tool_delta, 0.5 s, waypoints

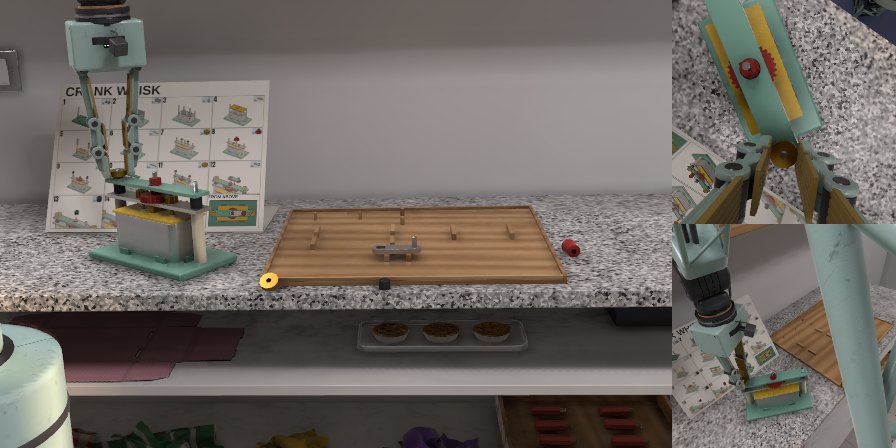R -389 330 1613, 0 100 0, -93 0 -36, 27. Base. Camera 492, -1 27 96, 100 3 0

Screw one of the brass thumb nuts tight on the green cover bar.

R500500499500500501522 B500500500
